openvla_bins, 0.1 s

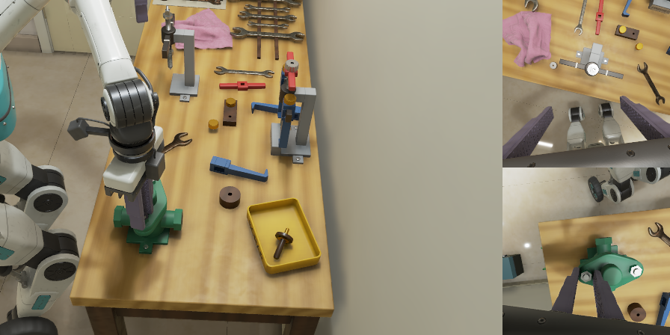R -195 85 946, -7 68 73, 26 -69 67, 27. L -260 -372 1179, -7 68 73, 37 70 -62, 128. Base. Camera 863, 7 -68 -73

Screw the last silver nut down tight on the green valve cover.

128 128 128 131 100 98 54 128 128 128 128 128 128 255 128 128 128
